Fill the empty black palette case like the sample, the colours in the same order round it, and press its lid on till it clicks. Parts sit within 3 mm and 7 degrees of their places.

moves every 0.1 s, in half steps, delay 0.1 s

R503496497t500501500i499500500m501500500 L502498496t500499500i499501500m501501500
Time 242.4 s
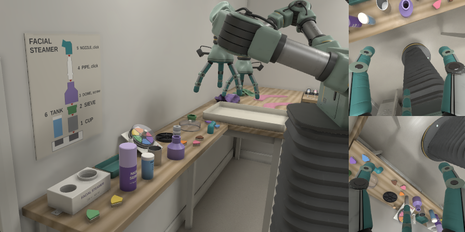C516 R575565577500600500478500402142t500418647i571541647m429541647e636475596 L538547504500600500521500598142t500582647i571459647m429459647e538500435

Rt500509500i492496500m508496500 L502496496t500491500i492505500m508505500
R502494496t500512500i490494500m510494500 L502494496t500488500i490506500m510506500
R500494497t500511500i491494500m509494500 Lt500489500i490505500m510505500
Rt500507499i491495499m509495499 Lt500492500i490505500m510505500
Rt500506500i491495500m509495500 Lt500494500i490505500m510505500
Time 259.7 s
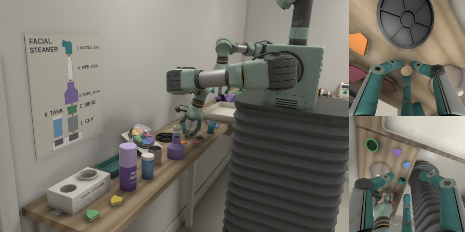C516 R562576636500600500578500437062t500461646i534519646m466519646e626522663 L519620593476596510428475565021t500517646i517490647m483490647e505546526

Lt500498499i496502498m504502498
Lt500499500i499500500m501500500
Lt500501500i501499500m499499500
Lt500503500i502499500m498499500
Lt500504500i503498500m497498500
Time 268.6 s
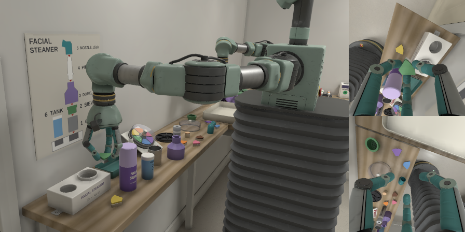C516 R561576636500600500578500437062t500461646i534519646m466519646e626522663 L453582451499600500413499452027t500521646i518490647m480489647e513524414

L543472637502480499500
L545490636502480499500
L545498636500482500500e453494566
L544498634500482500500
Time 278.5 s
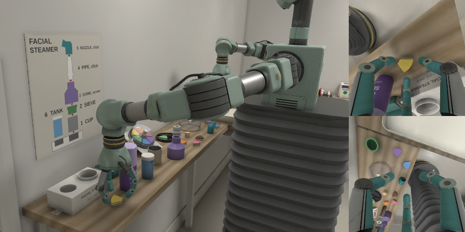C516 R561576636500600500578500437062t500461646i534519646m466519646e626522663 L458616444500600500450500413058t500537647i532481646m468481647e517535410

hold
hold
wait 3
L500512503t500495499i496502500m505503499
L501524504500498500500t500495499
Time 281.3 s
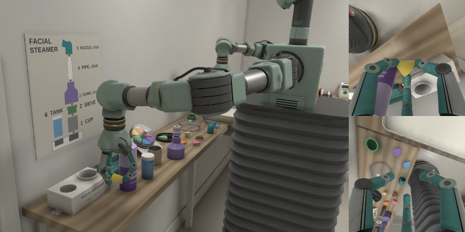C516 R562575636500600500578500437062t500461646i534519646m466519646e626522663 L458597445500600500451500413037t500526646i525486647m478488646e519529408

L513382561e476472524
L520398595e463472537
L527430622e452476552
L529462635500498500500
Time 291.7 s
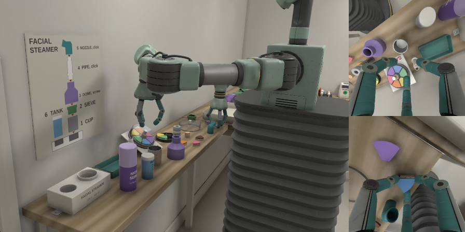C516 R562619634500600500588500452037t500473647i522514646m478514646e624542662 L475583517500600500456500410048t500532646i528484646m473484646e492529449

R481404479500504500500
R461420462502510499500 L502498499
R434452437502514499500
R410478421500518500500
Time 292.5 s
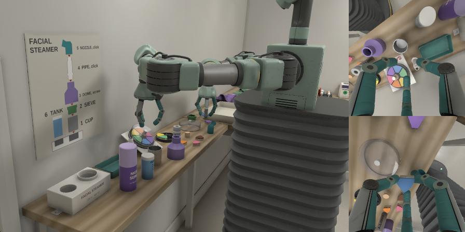C516 R538601613501600501578500438037t500472647i523513647m478513647e590537654 L475583517500600500456500410048t500532646i528484646m473484646e492529449

R395498402498522501500
R395498405501522502500
R394500406501524502500
R398504408501522502500
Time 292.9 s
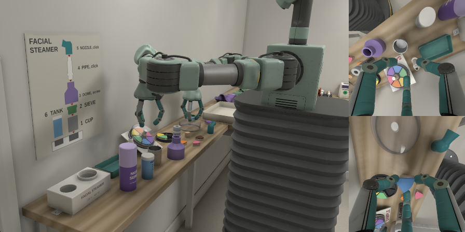C516 R520601597501600500570500428037t500472647i523513646m478513646e573539643 L475583517500600500456500410048t500532646i528484646m473484646e492529449

R409526419500520503500
R429548434500516503500
R457564460
R479564481498504501500
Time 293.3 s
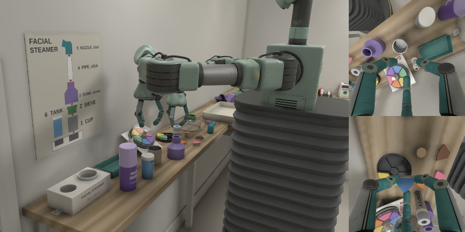C516 R501607580501600501559500419037t500472647i523513646m477513646e556545623 L475583517500600500456500410048t500532646i528484646m473484646e492529449

R495544497
R500520500
hold
hold
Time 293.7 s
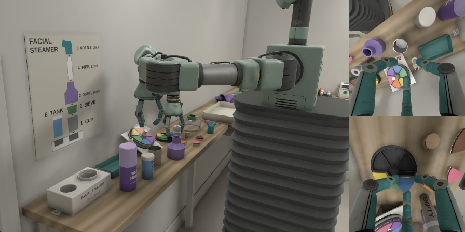C516 R500615579500600500558500419037t500472647i523513646m478513646e556549621 L475583517500600500456500410048t500532646i528484646m473484646e492529449

hold
hold
hold
R505498503
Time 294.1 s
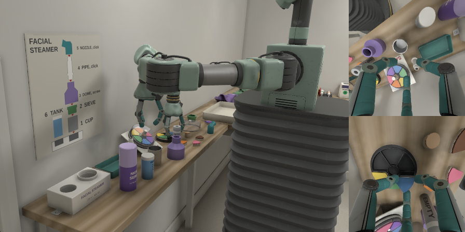C516 R499615579500600500558500419037t500472647i523513646m478513646e556549621 L475583517500600500456500410048t500532646i528484646m473484646e492529449

hold
Rt500507497m501496499
hold
R503496500
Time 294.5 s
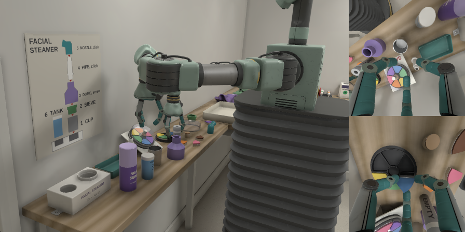C516 R500615579500600500558500419037t500472647i523513646m477513646e556549621 L475583517500600500456500410048t500532646i528484646m473484646e492529449

hold
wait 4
R504504502500502500500
R504512502
R504516502
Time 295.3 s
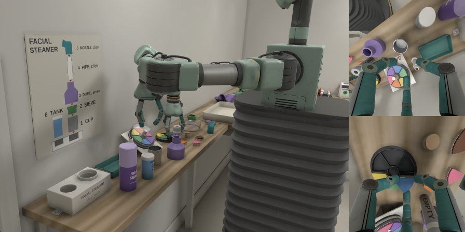C516 R500616579500600500558500418037t500472646i523513646m477513646e556549621 L475583517500600500456500410048t500532646i528484646m473484646e492529449

R501516502
R503512500
R503508500
hold
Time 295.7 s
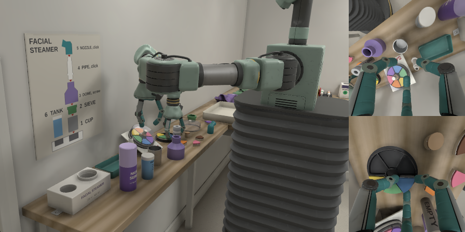C516 R500619579500600500558500418037t500472646i523513646m477513646e556551621 L475583517500600500456500410048t500532646i528484646m473484646e492529449

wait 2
Rt500503499i499498500m501498500
Rt500499500i500499500m501500500
Rt500499500i501501500m499501500
Rt500498500i503502500m497501500
Rt500497500i504502500m496502500
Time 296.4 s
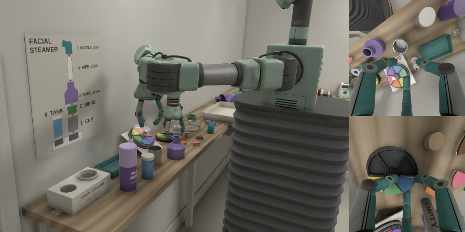C516 R500619579500600500558500418040t500470647i523514646m477514646e556551620 L475583517500600500456500410048t500532646i528484646m473484646e492529449

Rt500493500i508505500m492504500
R503498500t500493500i508505500m492505500
Rt500495500
hold
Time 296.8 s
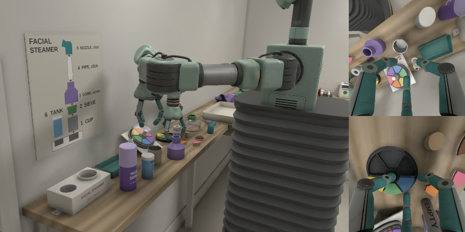C516 R500619579500600500558500418057t500463647i531518646m469518646e556551620 L475583517500600500456500410048t500532646i528484646m473484646e492529449

hold
R503492500
R503484500
R503460500
R504430502
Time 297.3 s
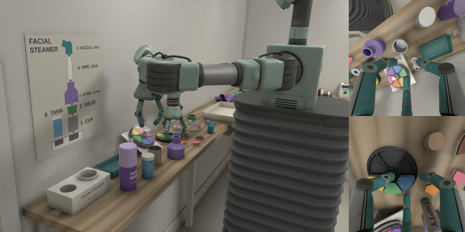C516 R500618579500600500558500418060t500462647i533519646m467519646e556551621 L475583517500600500456500410048t500532646i528484646m473484646e492529449

R506402498500498500500
R512386493500492500500
R526390479500478500500
R544406462500458500500
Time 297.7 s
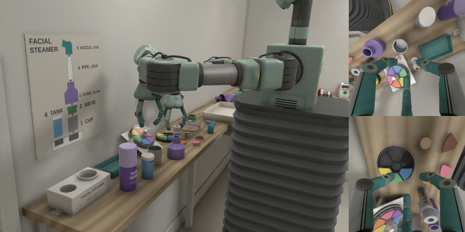C516 R501600578500600500560500420060t500462647i533519646m467519646e555537623 L475583517500600500456500410048t500532646i528484646m473484646e492529449

R558438451500446500500
R561474448500444500500
R551518459500454500500e497520493
R531556475499470498500e498548491
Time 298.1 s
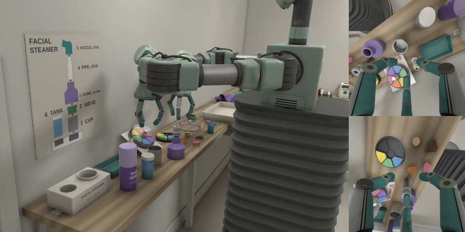C516 R510591569499600500582501443060t500462647i533519646m467519646e555532624 L475583517500600500456500410048t500532646i528484646m473484646e492529449

R517586489499486498500e501564492
R506604498
R504598499
R503578500
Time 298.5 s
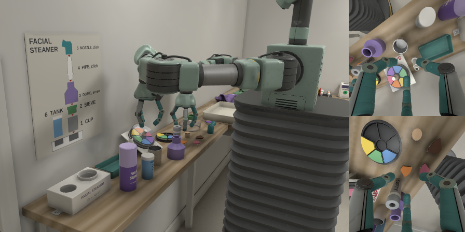C516 R513604567500600500587500451060t500462647i533519646m467519646e555541623 L475583517500600500456500410048t500532646i528484646m473484646e492529449

R503550500
R503524500
R503508500
hold
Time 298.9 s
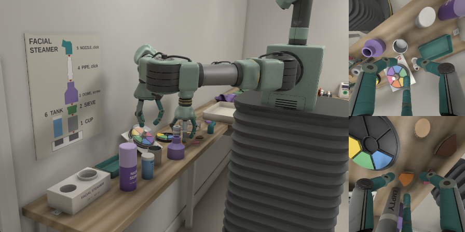C516 R513616567500600500587500451060t500462647i533519646m467519646e556549622 L475583517500600500456500410048t500532646i528484646m473484646e492529449

hold
hold
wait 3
R503510503t500505500i496498500m504498500
R503522503
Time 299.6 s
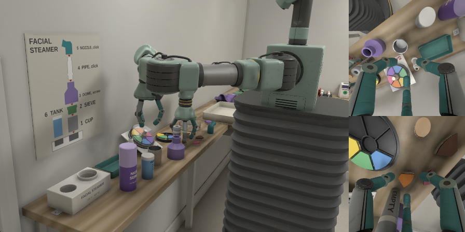C516 R513617567500600500587500451059t500463647i532519646m468519646e557549622 L475583517500600500456500410048t500532646i528484646m473484646e492529449

R503526503t500505500i496498500m504498500
R501516502t500505500i496497500m504498500
R501508502t500505500m503498500
R503502500t500505500i496498500m503498500
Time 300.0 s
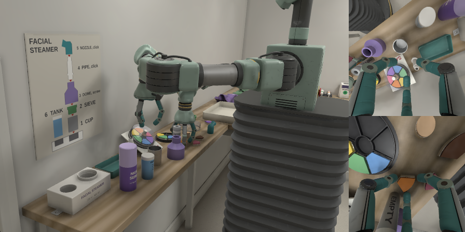C516 R513621568500600500587500451046t500470647i527516646m473516646e557552622 L475583517500600500456500410048t500532646i528484646m473484646e492529449

Rt500505500i496498500m503498500
Rt500505500i496498500m503498500
Rt500501499i501500500m504498500
Rt500503499i498498499m502498499
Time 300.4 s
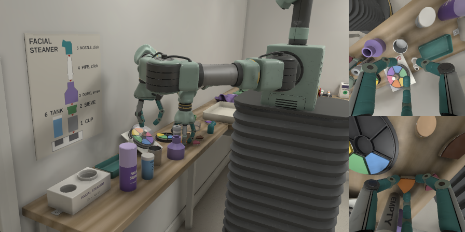C516 R513621568500600500587500451041t500474647i525515647m475515646e557552622 L475583517500600500456500410048t500532646i528484646m473484646e492529449

Rt500506498i494496498m506496498
Rt500505498m504497498
Rt500504499i496497499m503498499
hold
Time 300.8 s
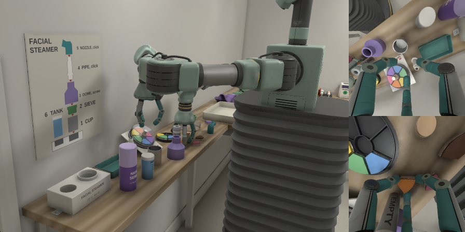C516 R513621568500600500587500451039t500474647i524515646m476515646e557552622 L475583517500600500456500410048t500532646i528484646m473484646e492529449

hold
R503486500m502497499
R503472500
R501438502
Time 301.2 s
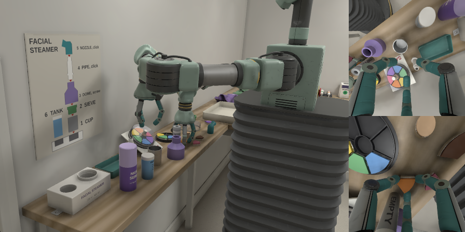C516 R513619568500600500587500451039t500474647i524515646m476515646e557550622 L475583517500600500456500410048t500532646i528484646m473484646e492529449

R501412502500496500500
R498398504500488500500
R496408508500476500500
R490436516500454500500
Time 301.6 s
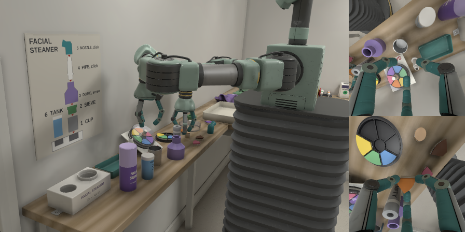C516 R512603568500600500590500457039t500474647i524515646m476515646e555539624 L475583517500600500456500410048t500532646i528484646m473484646e492529449

R483466524500432500500
R475488530500416500500
R475496533500408500500t500505498i498496499m502497499
R474498534500406500500i497496499m503496499
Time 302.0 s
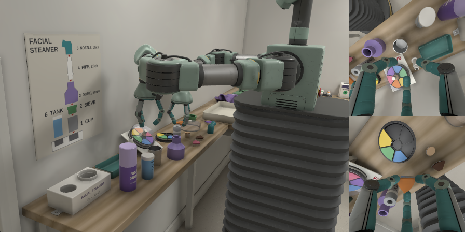C516 R508599573500600500600500505039t500474647i524514646m476515646e555531624 L475583517500600500456500410048t500532646i528484646m473484646e492529449

R475498533500404500500t500506498i496496498m504496498
R474498534500404500500e496484495
R474498531500404500500e496490495
R475498533500404500500m503496499
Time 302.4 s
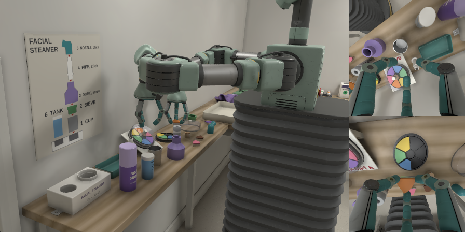C516 R503599578501600500584499555038t500474647i524514646m476514646e555528624 L475583517500600500456500410048t500532646i528484646m473484646e492529449

R474496531500404503500
R474496534500404503500
R475496533500404500500
R475498533500404500500
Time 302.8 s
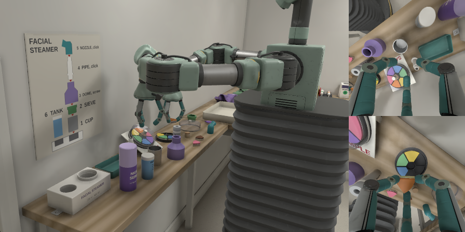C516 R498599584500600500537500593039t500474647i523514646m476514646e555525624 L475583517500600500456500410048t500532646i528484646m473484646e492529449

R474498531500404500500
R475504533500406500500
R475512533500408500500
R480538529500420500500i497496499
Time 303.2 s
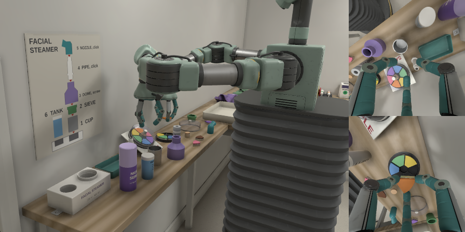C516 R492600590500600500477500597039t500474647i523514646m476514646e554523622 L475583517500600500456500410048t500532646i528484646m473484646e492529449

R485562523501434502500
R493574513501458502500
R498564507501478502500
R501540502500492500500
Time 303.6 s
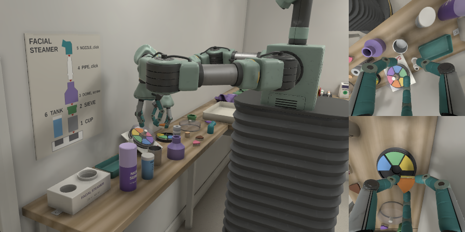C516 R489611594500600501443500582039t500474647i524514646m476514646e552529619 L475583517500600500456500410048t500532646i528484646m473484646e492529449

R503518500
hold
hold
hold
hold
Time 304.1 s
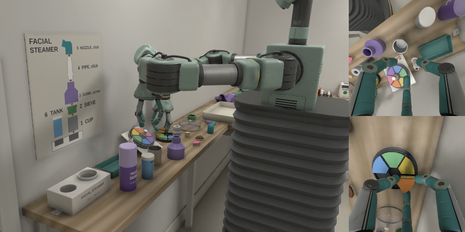C516 R489615594500600501441500581039t500474647i524514646m476514646e552533618 L475583517500600500456500410048t500532646i528484646m473484646e492529449

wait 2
R503504503i498495499
R503512503500502500500
R503518503
R501516502
R503510500
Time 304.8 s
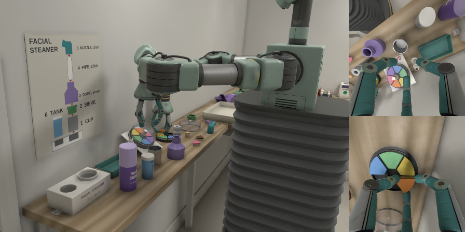C516 R489618594500600501442500582039t500474647i524514646m476514646e551534618 L475583517500600500456500410048t500532646i528484646m473484646e492529449

R503506500
R504502502
R504500502
Ri497496499m502495499
hold
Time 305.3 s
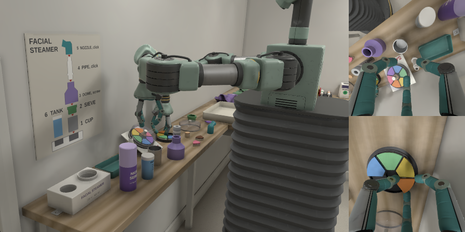C516 R489619594500600501442500581039t500474647i524513646m476514646e551536617 L475583517500600500456500410048t500532646i528484646m473484646e492529449

hold
Rt500503499i499498499m501498499
Rt500501500i500500501m500501500
Rt500499500i501501500m499501500
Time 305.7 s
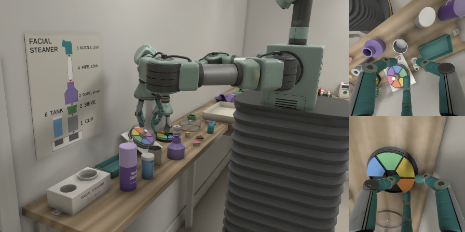C516 R489619594500600501442500581039t500473647i524513646m476514646e551536618 L475583517500600500456500410048t500532646i528484646m473484646e492529449

Rt500497500i503502500m497501500
Rt500496500i504502500m496502500
Rt500491499i508505500m493504500
Rm495503500
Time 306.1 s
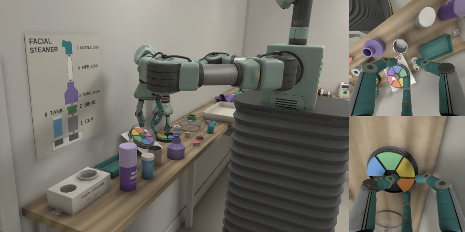C516 R489619595500600501442500582047t500469647i527515646m473516646e551536617 L475583517500600500456500410048t500532646i528484646m473484646e492529449

Ri504503500
Rt500499500
hold
R503492500
R503480500
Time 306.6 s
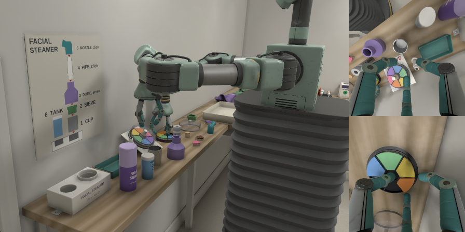C516 R489619595500600501442500582058t500463646i532518646m469518646e551536617 L475583517500600500456500410048t500532646i528484646m473484646e492529449

R509454495498498501500
R521418488498492501500
R544398472500480500500
R573398454500466500500
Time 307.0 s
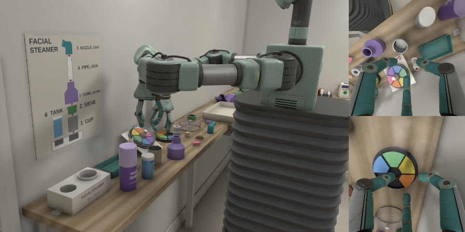C516 R490612594500600500441500581058t500463647i532519646m469518646e552531620 L475583517500600500456500410048t500532646i528484646m473484646e492529449

R599426435500452500500e530442537
R616458424500444500500e524466530
R621488421500442497500
R619508422500442497500
